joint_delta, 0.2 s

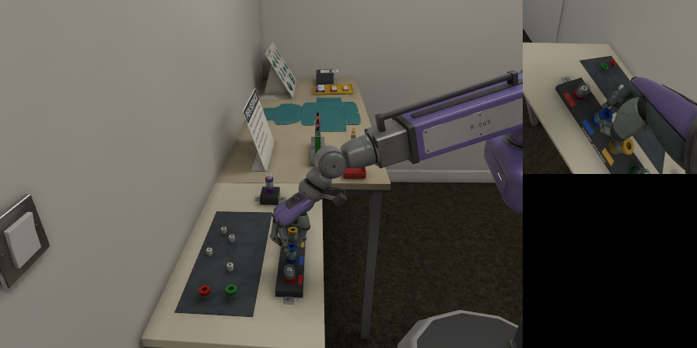R joints -22 76 52 10 -41 -16, 613 265 65, -2 0 -100, 85 53 -1, 19, tips 14 30 122, 25 63 123, 7 64 122, -8 29 65, -17 31 57. Torso joints 697. Base. Camera 423 1030 671, 28 -84 -46, -96 -29 -6

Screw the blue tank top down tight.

R443497496218485958485t503515495i498492498m500494498r500500499l500500501 B500500500
